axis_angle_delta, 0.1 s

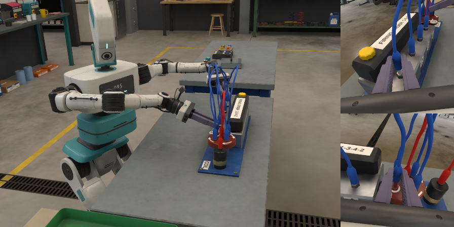R 550 203 146, 83 41 -36, 44 -90 -1, 17. L 388 536 145, 78 -51 -37, -56 -83 -1, 17. Base. Camera 1429 -1024 826, -63 67 -38, 74 67 -4

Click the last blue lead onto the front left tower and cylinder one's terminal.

right position: 0.0 0.0 -2.1; rotation: -0.46 0.89 0.04 0.6; gripper: 0.0
left position: 0.0 0.0 -1.9; rotation: 0.56 0.82 -0.04 0.5; gripper: 0.0
base: 0.0 0.0 0.0
